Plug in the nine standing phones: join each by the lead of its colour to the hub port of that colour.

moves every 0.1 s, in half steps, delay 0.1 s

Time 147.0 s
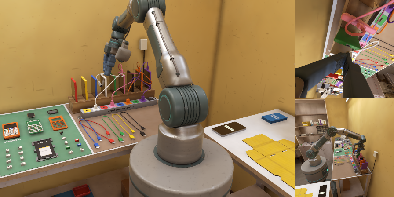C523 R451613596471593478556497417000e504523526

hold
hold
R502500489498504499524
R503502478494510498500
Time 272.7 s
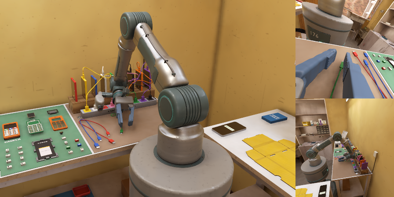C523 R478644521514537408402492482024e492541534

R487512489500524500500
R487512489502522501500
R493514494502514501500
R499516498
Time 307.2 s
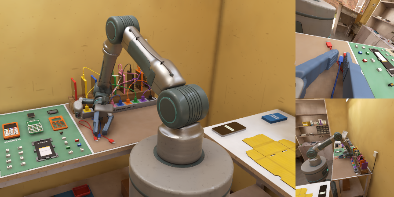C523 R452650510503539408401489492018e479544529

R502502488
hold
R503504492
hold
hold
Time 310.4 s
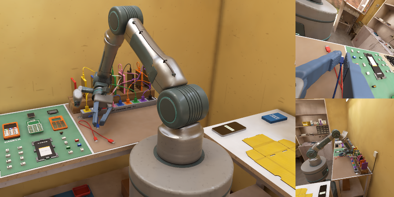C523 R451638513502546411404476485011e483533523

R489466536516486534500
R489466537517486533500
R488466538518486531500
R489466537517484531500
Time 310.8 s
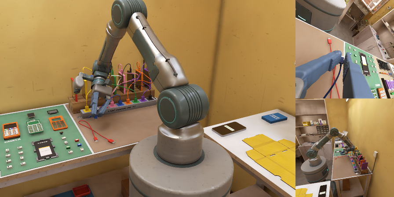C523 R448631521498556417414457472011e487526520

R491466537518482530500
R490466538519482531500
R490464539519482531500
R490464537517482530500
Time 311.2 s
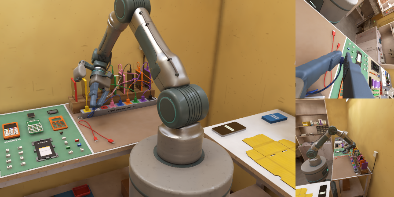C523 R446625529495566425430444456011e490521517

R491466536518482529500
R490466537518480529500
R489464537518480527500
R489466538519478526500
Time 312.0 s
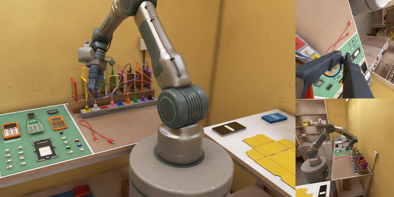C523 R441612546487580442471441425011e495515513

R498472551521478525500
R498472552521476523500
R499472554522476521500
R496470552523474522500
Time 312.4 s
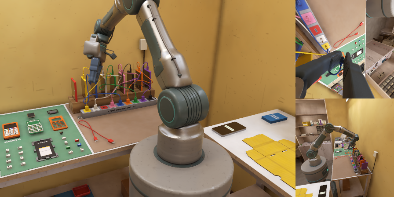C523 R440607557482586451493450414011e497514513

R497470551523474521500
R499470552524474520500
R498472554523476517500
R497472554524474516500
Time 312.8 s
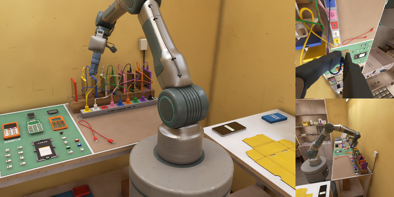C523 R440601568478590462516465408011e498514514

R498472552523474516500
R500474550524472515500
R500482553524472515500
R498494555522472512500
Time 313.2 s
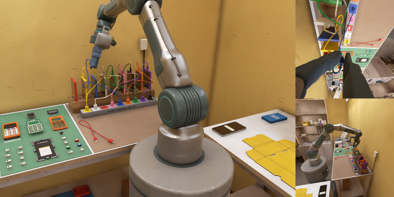C523 R439597579474593472537483409011e499515515

R499506554520472511500
R499514549518474509500
R501514538513480506500
R502508524509488505500
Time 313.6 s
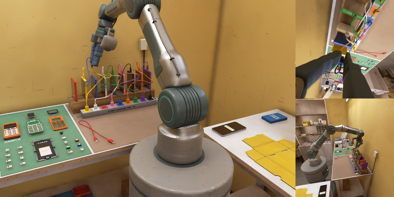C523 R438599590473594478553496416011e498520520

R501502510505494503500
R502498501
hold
hold
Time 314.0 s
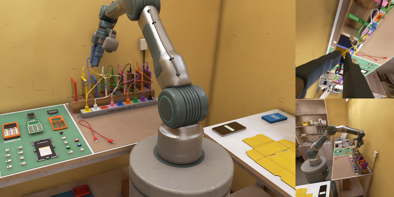C523 R438600591472594480556498417011e498520521

R501498506497502498500
R500500514495504497500
R498508518495504497500
R498514515
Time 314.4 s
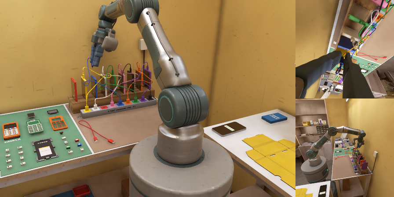C523 R437601594474594477554495416011e497524524

R500522507
R502528501
R503530495
R505526491
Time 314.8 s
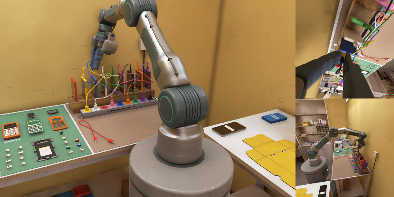C523 R437607595474594477554494416011e496527526

R508516484
R509506477
R511500474
R511496474
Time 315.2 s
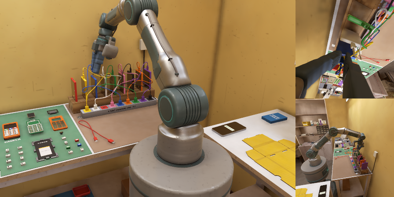C523 R438609591474594477554495416011e497524524

R509498482
hold
hold
hold
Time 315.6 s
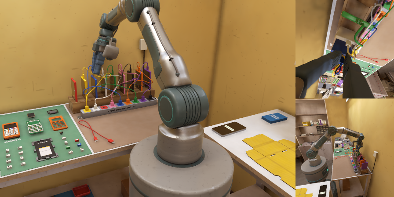C523 R439610589474594477554495416011e497522522

hold
R503496499500500500490
hold
R503502499
R504508498
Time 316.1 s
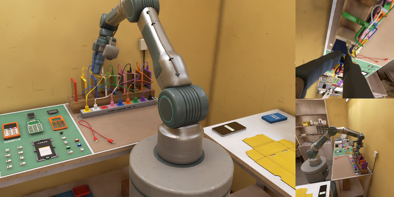C523 R439610590474594477554494416010e497522523

R504510498
R502508497
hold
hold
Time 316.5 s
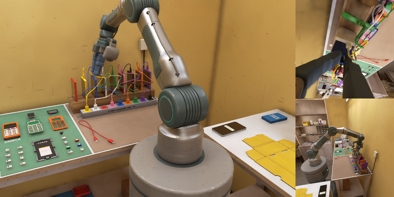C523 R439611590474594477554495416010e497523523

hold
R499504497502500497500
R498508496503500495500
R498514496
R502518497
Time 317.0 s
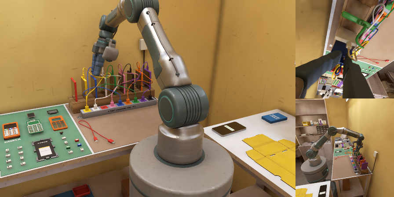C523 R439612589475594478554495416010e497523523

R502518497
R502514497
R504506498498500499500
R506498499497500501500
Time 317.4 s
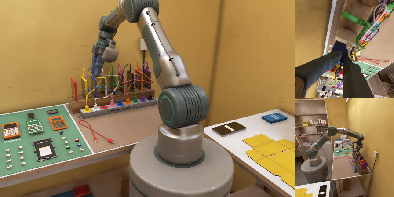C523 R439613590475594479554495416010e497523523

R504496498
hold
R502496497
hold
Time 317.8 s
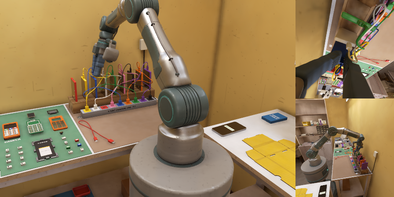C523 R439613590475594477554494416010e497523523

hold
hold
R502496497499500502514
hold
hold
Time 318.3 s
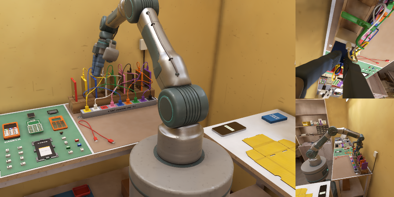C523 R439612589474594477554494416024e497523523

hold
R503496499
R507484500
R512472503
R516460505
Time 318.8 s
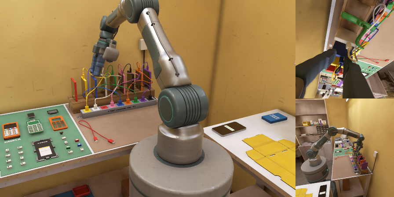C523 R440611590474594477554494416024e498522523

R516460505
R511472502
hold
hold
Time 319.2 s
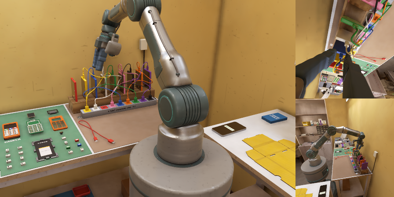C523 R442605591474594477554494416024e499521522

hold
hold
R504486498
R507472497
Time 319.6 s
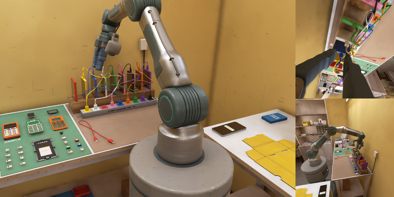C523 R442604591474594477554494416024e499521522

R509458489498504496500
R512456477494508494500
R515464455488514488500
R519480437484520484500
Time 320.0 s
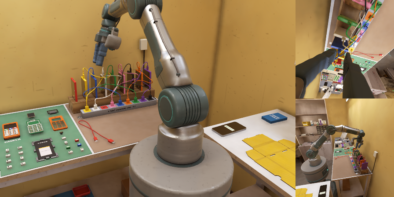C523 R444597587477594474549489414024e500518519

R519492424481524481500
R519496419480526480500
R521498416481526478500
R522498417482524476500
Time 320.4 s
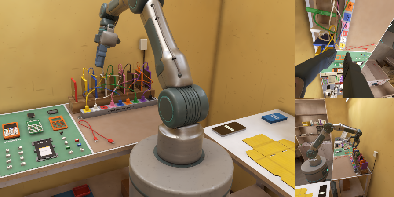C523 R447596571484593466530471409024e501512512

R522500419484524475500
R522502419483524474500
R522508422484522473500
R519518429483520472500
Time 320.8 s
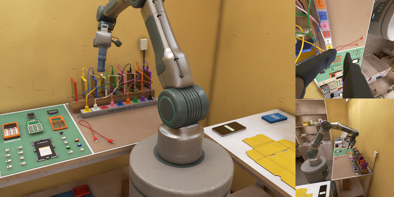C523 R451598555495590457508457410024e501507506

R517526437483520473500
R515534442484518472500
R515538444485518470500
R515540445484516469500
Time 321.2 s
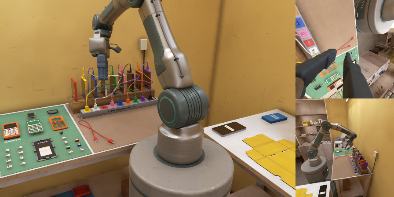C523 R454604543506585447487448415024e498508506

R518540446485516469500
R516540446486516467500
R515538446490514467500
R516540445488512465500
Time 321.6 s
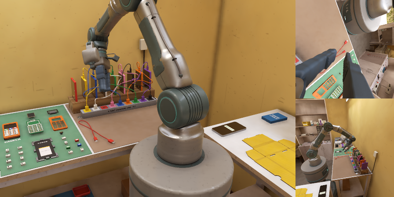C523 R457613532518577438465446423024e493512508

R517538446490512465500
R518540446491510465500
R517538447494510464500
R516538445493508463500
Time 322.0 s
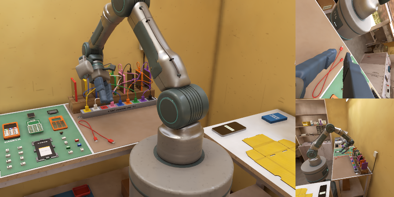C523 R460622522532566432447453430024e486517510

R515538447494506462500
R515538448496504462500
R516538449497504461500
R516540451498504461500
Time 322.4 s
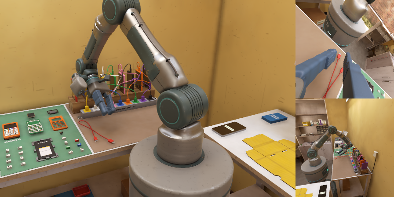C523 R463630511546553428433467433024e477525511

R516542454501502461500
R514544458503500463500
R511542462501500464500
R510540468502500470500
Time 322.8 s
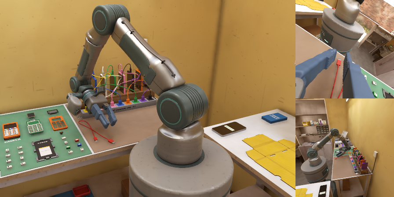C523 R465639503558539428426487434024e468535513

R509530476503500477500
R507520485504498485500
hold
R502500496501500499500
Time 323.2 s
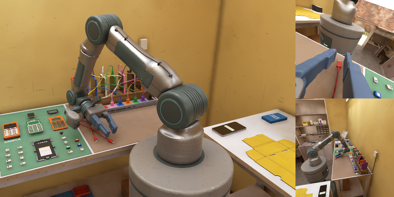C523 R466644500563533430426498433024e463542513

hold
hold
hold
R501512499500492500497
R503524497500484500500
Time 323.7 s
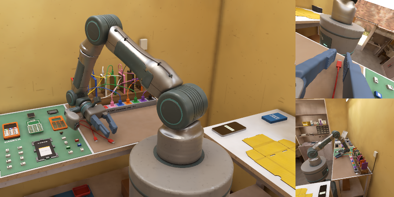C523 R466644499563533429426498433024e463542513

R502526496500486500500
R502518496
R504514499
R503512500
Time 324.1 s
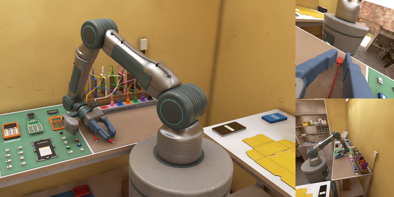C523 R466649499568533434431498428021e460546512

R502506499
hold
hold
R502500499501500502478
hold
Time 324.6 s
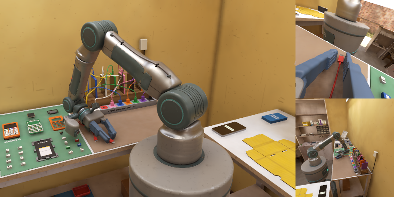C523 R467650499568532434431498428021e460547512

hold
hold
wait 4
R502494499
R502486499
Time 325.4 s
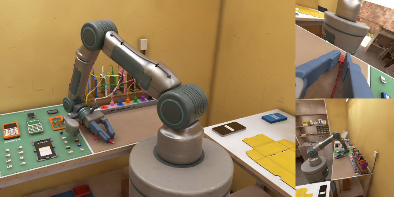C523 R467650499568533434431498428013e460546512

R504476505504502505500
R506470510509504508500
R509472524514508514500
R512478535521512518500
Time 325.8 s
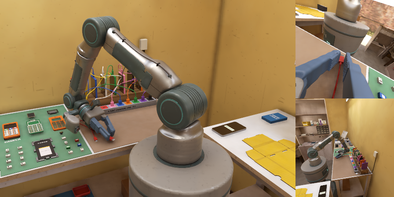C523 R467646501565538435430498429013e464539512

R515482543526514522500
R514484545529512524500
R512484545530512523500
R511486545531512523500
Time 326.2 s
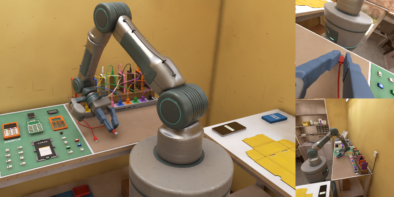C523 R469643510552559438424499435013e476525511

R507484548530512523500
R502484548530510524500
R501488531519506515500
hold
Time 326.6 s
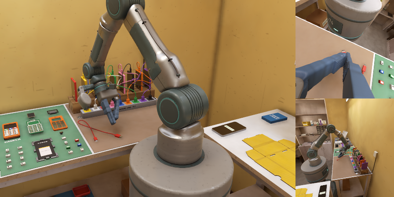C523 R470640520536577448419499442000e486516508

hold
R502498497498498499524
R505500494495494496500
R507502488490488490500
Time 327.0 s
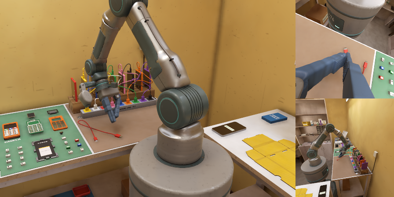C523 R470640520536577448419499441007e485516508

R506504482485482486500
R506504479481478482500
R507504480480476480500
R508504480479476478500
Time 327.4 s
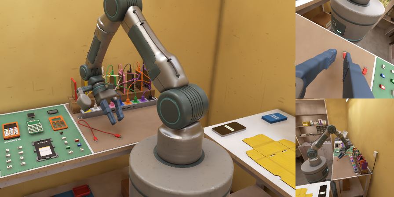C523 R471641517551567446427500431024e478523510

R507504479480476477500
R508504479480478478500
R509504479479478476500
R508504481480480478500
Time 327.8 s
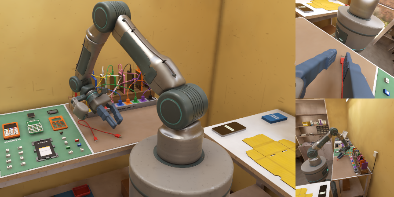C523 R472642513569550447440499420024e468533510

R506504484482480478500
R504500488488486484500
R504500491491490489500
hold
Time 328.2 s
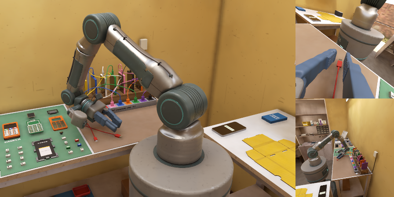C523 R473643510581535452449498414024e461541510

hold
hold
R503512496500500500497
R505524496
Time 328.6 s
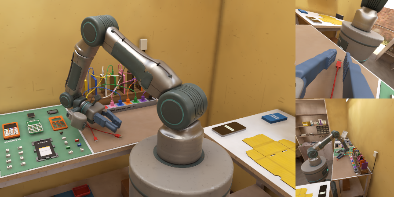C523 R473644510582533452451497413024e460542510

R505528496
R504522498
R502516499
R502510499
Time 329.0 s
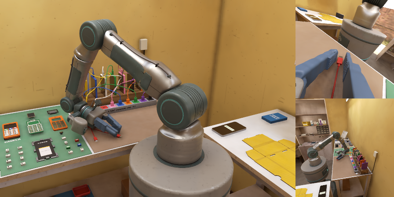C523 R474649510582532452451497413021e459546511

R502504499
hold
hold
R504500498500500500479
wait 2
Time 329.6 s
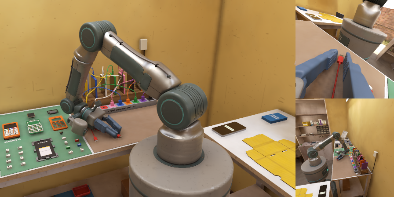C523 R474650510582532452451497413018e459547511

hold
hold
hold
R503494496
R502486499
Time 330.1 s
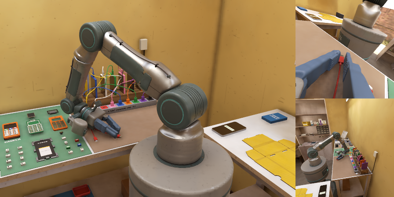C523 R474650510582532452451497413014e459547511

R501474502504500503500
R500466504506502508500
R496464511511504514500
R494468519515506521500
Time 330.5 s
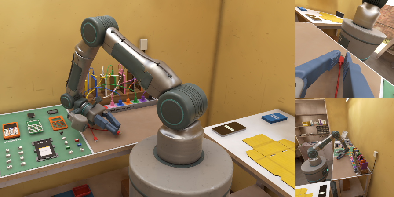C523 R473644511579538453450498414014e462540509

R491474525520508525500
R490478526523510528500
R489478528525510529500
R490478528524508530500
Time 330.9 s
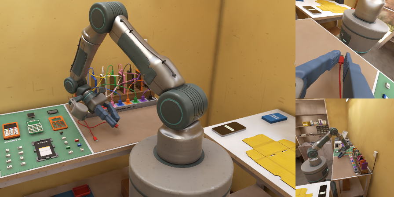C523 R471640516567559456444501417014e471527507

R489478530523508530500
R489478530523508528500
R488476531523510528500
R488476530525510526500
